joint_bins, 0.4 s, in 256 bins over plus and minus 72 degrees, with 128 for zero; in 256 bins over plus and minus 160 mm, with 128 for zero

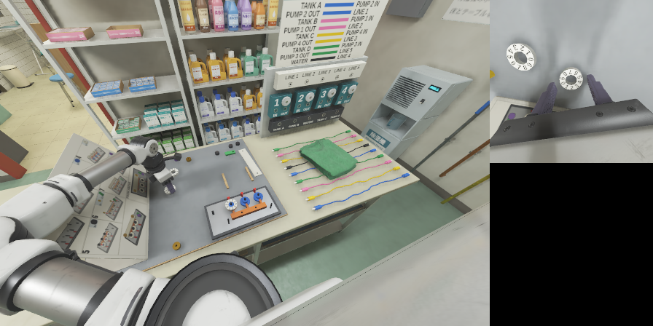R joints -62 99 105 99 83 74 29, 743 135 47, 0 0 -100, -89 -45 0, 59. Torso joints 638. Base. Camera 244 -28 629, 64 -24 -73, -36 -93 0

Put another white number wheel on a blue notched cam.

129 126 131 127 131 126 128 136 128 128 128 128
